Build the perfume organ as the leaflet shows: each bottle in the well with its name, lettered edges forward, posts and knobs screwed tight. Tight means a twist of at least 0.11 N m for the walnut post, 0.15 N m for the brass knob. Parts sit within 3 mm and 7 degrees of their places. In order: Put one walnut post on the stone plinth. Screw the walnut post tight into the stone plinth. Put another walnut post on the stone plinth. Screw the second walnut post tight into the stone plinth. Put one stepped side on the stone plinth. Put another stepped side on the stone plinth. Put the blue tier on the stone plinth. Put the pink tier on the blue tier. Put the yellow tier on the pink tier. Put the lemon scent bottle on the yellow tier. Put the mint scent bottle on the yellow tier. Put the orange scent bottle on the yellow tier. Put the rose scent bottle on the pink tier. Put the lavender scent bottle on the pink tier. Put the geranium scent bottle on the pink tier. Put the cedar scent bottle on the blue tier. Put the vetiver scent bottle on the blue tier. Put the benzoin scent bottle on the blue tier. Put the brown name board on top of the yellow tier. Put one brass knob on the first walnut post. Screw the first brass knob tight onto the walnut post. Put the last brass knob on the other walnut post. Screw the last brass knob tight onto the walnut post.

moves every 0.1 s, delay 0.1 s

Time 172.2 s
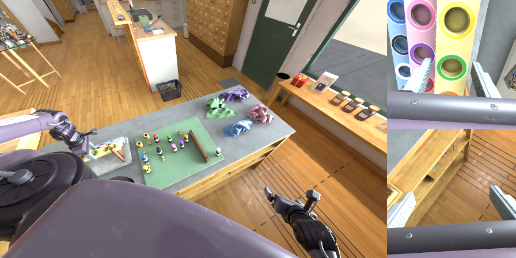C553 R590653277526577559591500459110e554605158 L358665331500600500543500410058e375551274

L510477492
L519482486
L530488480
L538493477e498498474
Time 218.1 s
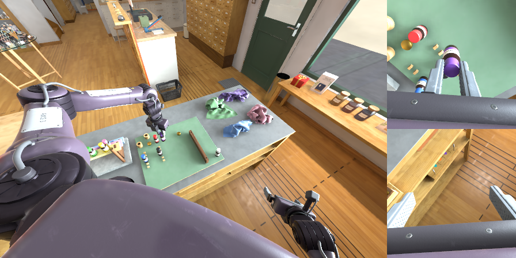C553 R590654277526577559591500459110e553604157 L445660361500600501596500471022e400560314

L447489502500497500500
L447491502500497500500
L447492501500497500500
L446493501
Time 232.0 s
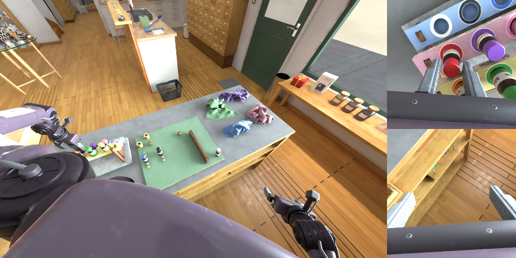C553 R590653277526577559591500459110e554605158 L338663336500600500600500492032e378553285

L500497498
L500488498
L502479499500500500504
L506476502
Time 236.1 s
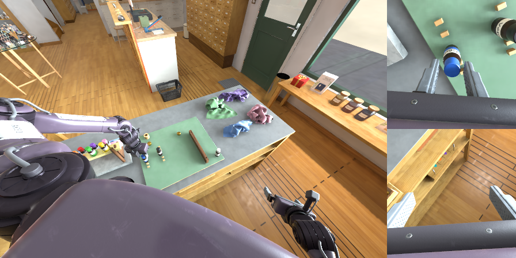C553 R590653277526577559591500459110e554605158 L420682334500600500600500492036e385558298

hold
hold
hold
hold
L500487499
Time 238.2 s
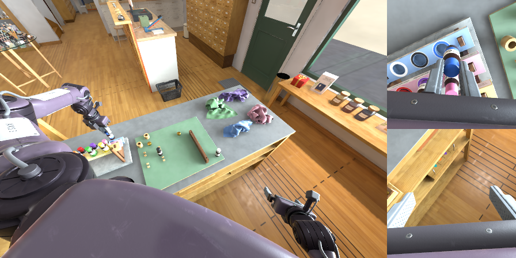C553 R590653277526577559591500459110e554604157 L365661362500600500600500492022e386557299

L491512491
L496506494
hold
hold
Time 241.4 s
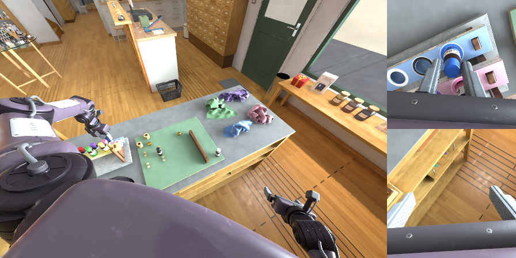C553 R590653277526577559591500459110e554605157 L361673360500600500600500492032e390562303

L501478498501500500504
L505475498
L512478497502500500500
L524488497504500500500
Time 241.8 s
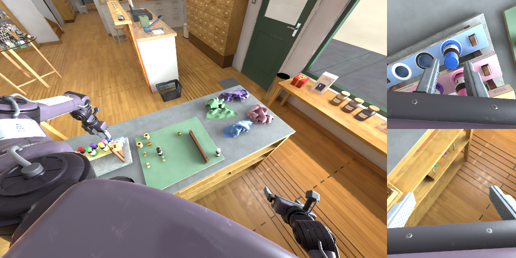C553 R590653277526577559591500459110e554604157 L362666360500600501600500492036e386558299

L536497496506500499500
L546501495507500499500
L551503494508500499500
L553502493508500499500
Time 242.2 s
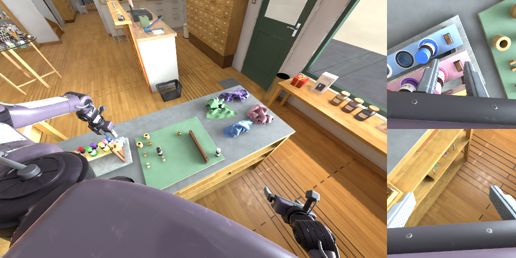C553 R590653277526577559591500459110e554605157 L376663359500600509600500492036e381554290

L553500491507500499500
L553499490507500499500
L552499489507500499500
L552500488506500499500
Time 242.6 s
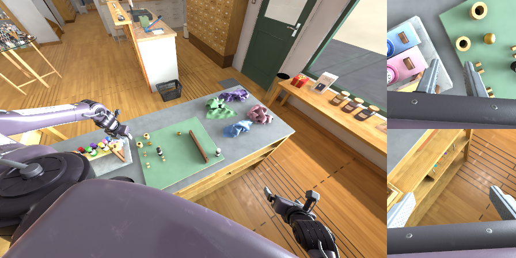C553 R590653277526577559591500459110e554605158 L400664356501598520600500492036e378552285

L552501487506500499500
L551504487506500499500
L549506487506500499500
L544507488506501499500
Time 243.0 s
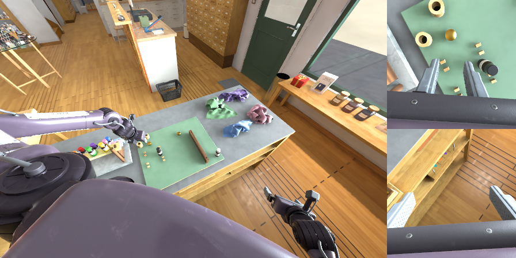C553 R590653277526577559591500459110e554605158 L422665351502596530600500493036e379553288

L536507490505500499500
L527506492504500500500
L518504494
L509501496501500500500
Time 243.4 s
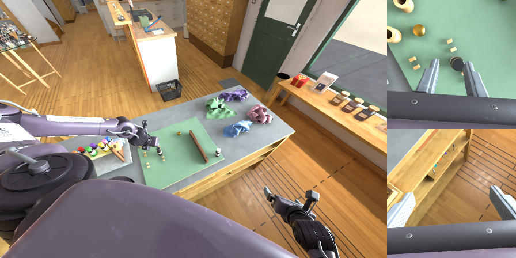C553 R590653277526577559591500459110e553605158 L439669347503593537600500492036e383556294

hold
hold
L500499499
L501500499
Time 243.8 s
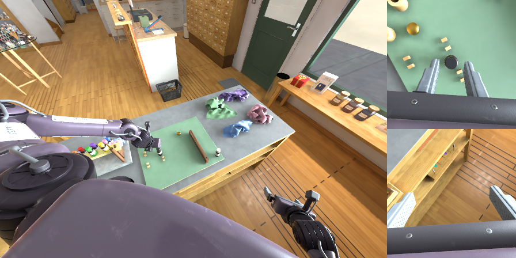C553 R590653277526577559591500459110e553605158 L441669346503593537600500492036e383557295

L501507501
L501516502500501500500
L501521501
L501522500
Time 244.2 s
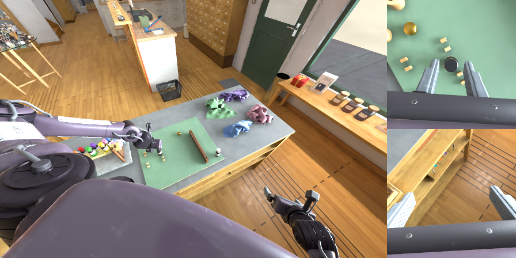C553 R590653277526577559591500459110e553605158 L441674347503593537600500492036e385559297

L501519499
L500513498e507505508
L500506498
L501501500
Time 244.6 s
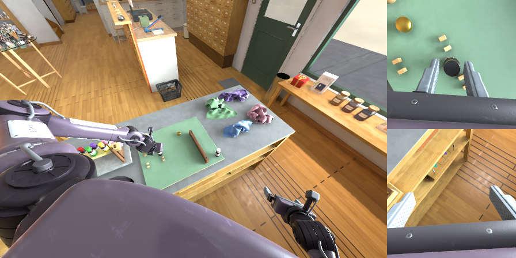C553 R590653277526577559591500459110e553604157 L441682347503593537600500491036e388562301

hold
L500499499500500500464
hold
hold
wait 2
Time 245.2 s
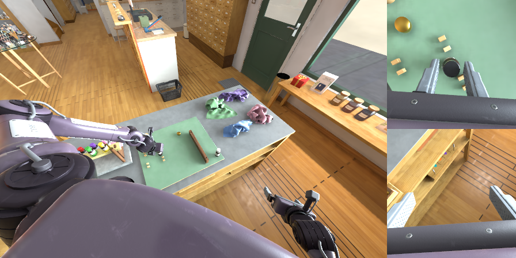C553 R590653277526577559591500459110e553605157 L441682347503593537600500492036e388562302

hold
hold
hold
L499487499
L496475500501499500500
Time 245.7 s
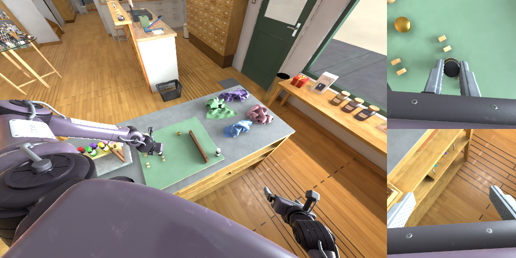C553 R590653277526577559591500459110e553605157 L441682347503593537600500492022e388562302

L486468502501498500500
L475467504500496500500
L464469508500495500500
L456473510500494500500
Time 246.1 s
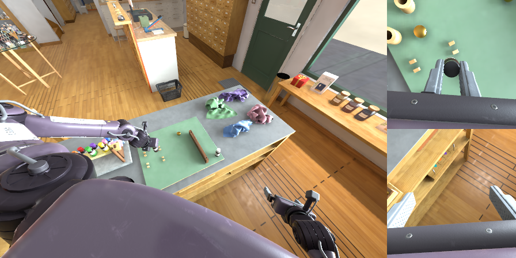C553 R590653277526577559591500459110e553604157 L435669349502592538600500495022e382556293

L453477511500493500500
L452480510500493500500
L450482510500493500500
L450483510500493500500e494495481
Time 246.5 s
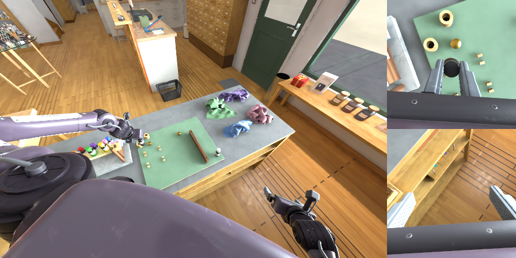C553 R590653277526577559591500459110e554605158 L414659354498593538600500505022e377549281

L449484509500493500500e495499482
L449485508500493500500
L449487507500493501500
L448489505500493501500
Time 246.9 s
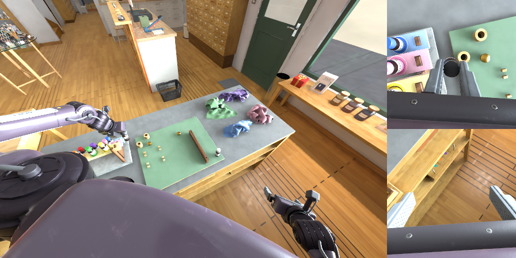C553 R590653277526577559591500459110e554605158 L392652358495593537599499516022e375548272

L448490503501493500500
L447491500501492500500
L448496497500492501500
L451502493500492501500
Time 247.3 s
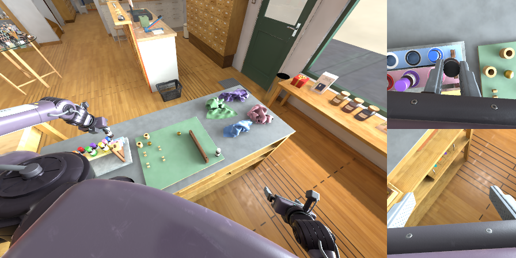C553 R590653277526577559591500459110e554605158 L368648360491593536596499527022e374546270

L460512490500492500500
L470522489500493500500
L481529490501494501500
L490531490501495501500
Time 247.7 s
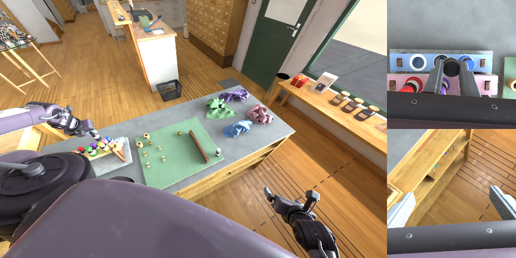C553 R590653277526577559591500459110e554605158 L350654357487593535593499538022e375547273

L496525492500497500500
L499516494500498500500
L500507497
hold
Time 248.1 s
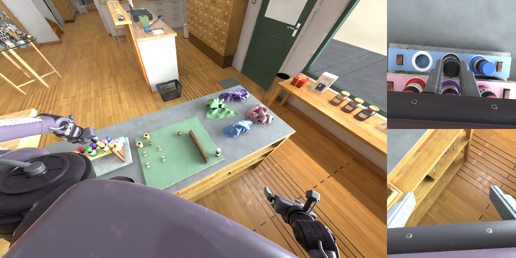C553 R590653277526577559591500459110e554605158 L347666354484593534590500543022e376549277

L501498498
hold
L501499499
L501501499
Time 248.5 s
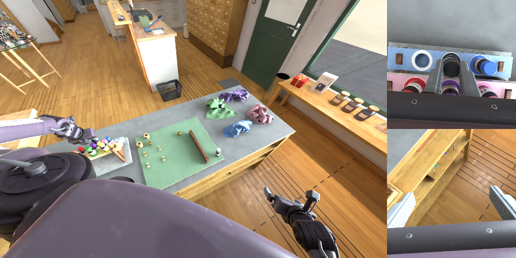C553 R590653277526577559591500459110e554605158 L347666354484593534590500543022e376549278

L501503500501500501500
L501503500502500501500
L502504499
L502504499501500500500
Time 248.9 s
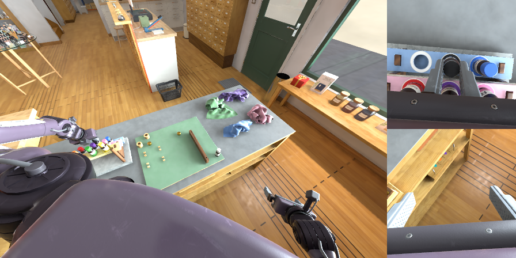C553 R590653277526577559591500459110e554605158 L347668354483592535590500543022e376550279

L501503499
L500504498
L500504498
L501504499
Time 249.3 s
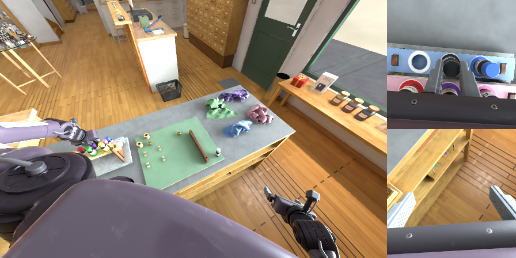C553 R590653277526577559591500459110e554605158 L347670354483592536590500543022e377551280

L501504499
L500503499
L500503498
hold
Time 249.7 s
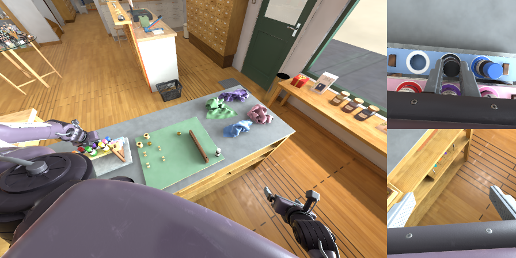C553 R590653277526577559591500459110e554605158 L347672354483592536590500543022e377552282

L501499499
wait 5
L501499499500500500510
hold
hold
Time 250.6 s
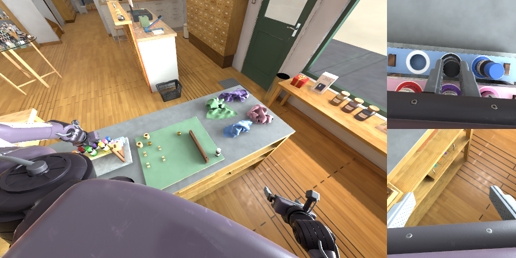C553 R590653277526577559591500459110e554605158 L347673354483592536590500543022e377552283

hold
hold
L500491499
L500480499500500500504
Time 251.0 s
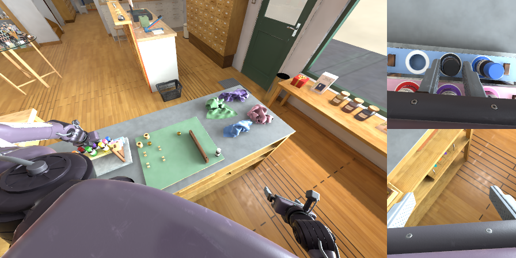C553 R590653277526577559591500459110e554605158 L347673354483592536590500543032e378552282

L504474499500501500500
L511473501501502500500
L523477506500505500500
L536482510500509500500
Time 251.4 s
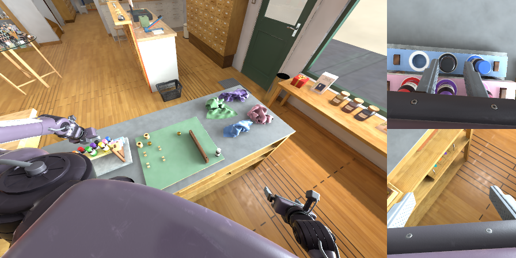C553 R590653277526577559591500459110e554605158 L349663355484592537591500542036e375548275

L546488511500511500500
L551493509500511500500
L553496506500511500500
L553498502500511500500
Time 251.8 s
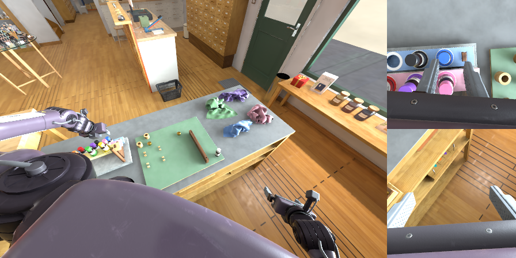C553 R590653277526577559591500459110e554605158 L368658359489592538596500527036e375547274

L554499499500511500500
L555500498500511500500
L554500496500511500500
L553501495499511500500
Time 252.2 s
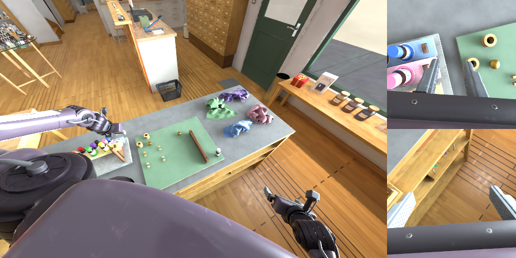C553 R590653277526577559591500459110e554605158 L392657360496592540599500511036e376547276

L554502495499511500500
L554502494500511500500
L553502493500511499500
L553502493500511499500
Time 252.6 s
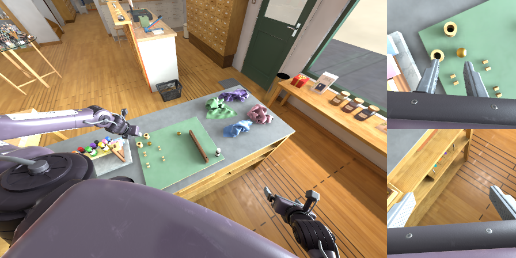C553 R590653277526577559591500459110e554605158 L415659358502592539600500494036e377550282

L553502493500510500500
L554503492500510500500
L554503493500511500500
L553503493500510500500e518512529
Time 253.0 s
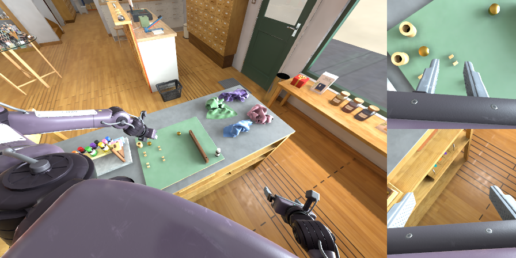C553 R590653277526577559591500459110e554605158 L439660356509592538597500478036e381555292

L553503492500510500500
L553502494500510500500
L553503492500510500500
L553503493500510500500
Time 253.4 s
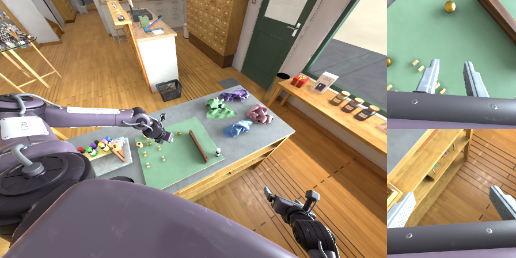C553 R590653277526577559591500459110e553605157 L462662353515592536593500462036e390560305

L553503493500510500500
L553504493500510500500e536511527
L552503493500510500500e539509525
L552503493500510500500
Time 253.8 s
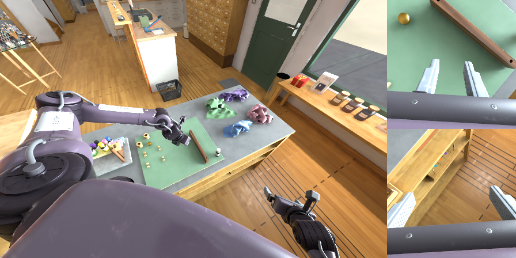C553 R590653277526577559591500459110e553604157 L486664351520592533586500448036e405566317

L553504493500509500500
L552504493500509500500
L552503494500510500500e545509513
L551504494500510500500e546506511
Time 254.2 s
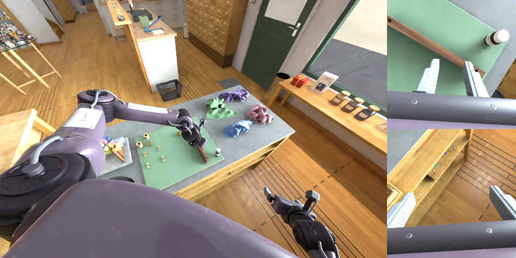C553 R590653277526577559591500459110e553604157 L509666348524592529577500436036e423572325

L547503494500509500500
L539503494500507500500
L530502495500505500500
L520501497500504500500
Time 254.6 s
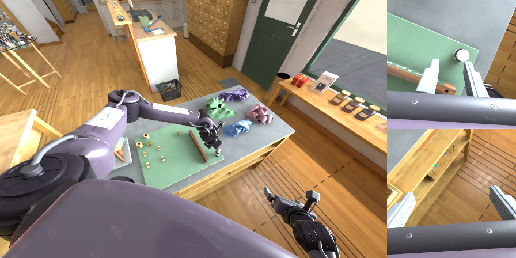C553 R589653277526577559591500459110e553604157 L530668346527593526568500427036e441574328

L511500498
hold
hold
hold
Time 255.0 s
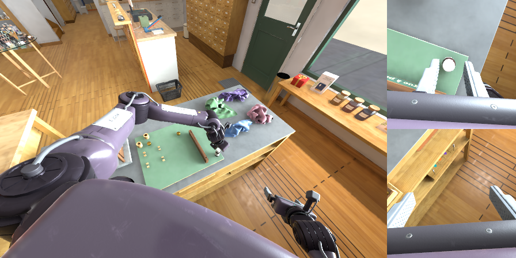C553 R589653277526577559591500459110e553604157 L536668345528593525565500424036e446576328

hold
hold
L498500500
hold
hold
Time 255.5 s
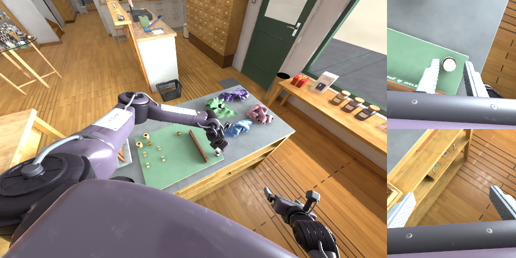C553 R589653277526577559591500459110e553604157 L536669345528593525565500424036e446576328

L499501500
L498508500500501499500
L498516499
L498521500e506507497
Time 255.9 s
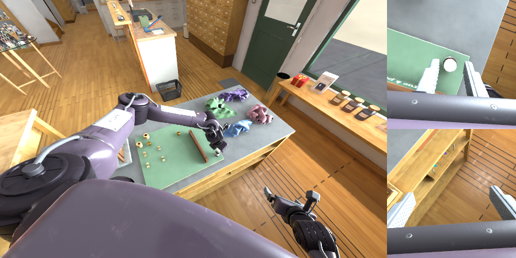C553 R589653277526577559591500459110e553604157 L535671346529593524565500424036e446576328

L499522499
L499519499
L499513500
L499506499
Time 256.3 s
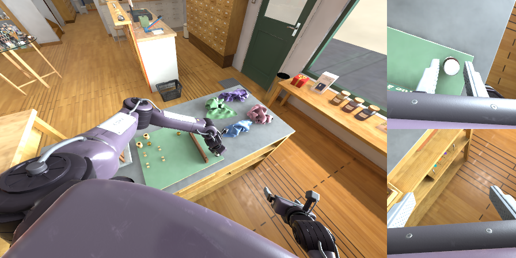C553 R589654277526577559591500459110e553604157 L535681345529593524565500424036e448580326

L499501499
hold
L499499500500500500464
hold
L500499499
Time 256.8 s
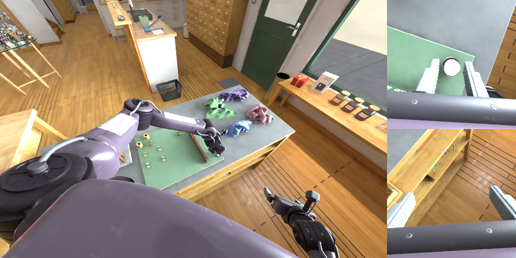C553 R589653277526577559591500459110e553604157 L535682346529593524565500424036e448581326

hold
hold
hold
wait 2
L498488499
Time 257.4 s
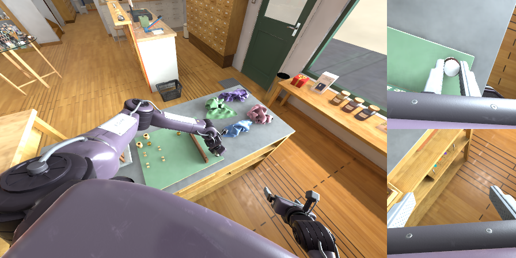C553 R589653277526577559591500459110e553604157 L535682346529593524565500424022e448581326

L495476500
L485469501500498500500
L472469501500496500500e473482505
L461471503500495500500e464481502
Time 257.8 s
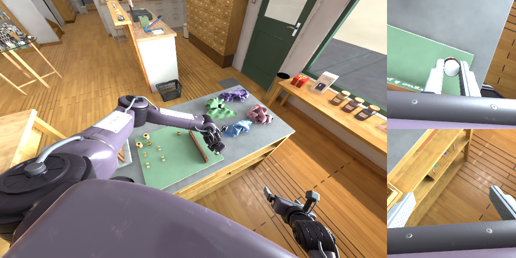C553 R589654277526577559591500459110e552604157 L532673346529593525565500424022e443578327

L454475503500494500500e458482498
L450479503500493500500
L449482503500493500500
L448485503500493500500
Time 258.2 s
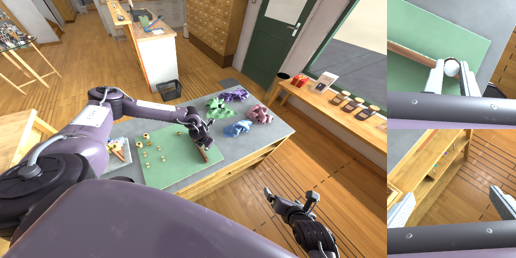C553 R590653277526577559591500459110e553604157 L513662347527592527572500431022e425569326

L449486504500493500500
L449487503500493500500
L448487503500493500500
L448487503500493501500
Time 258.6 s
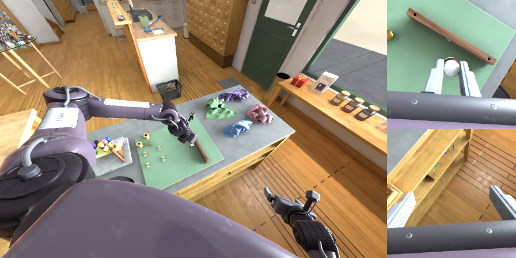C553 R590653277526577559591500459110e553604157 L494656349524592530578500438022e405564317

L448488503500493501500
L448489502500493500500
L448490502500492500500
L448490502500492500500
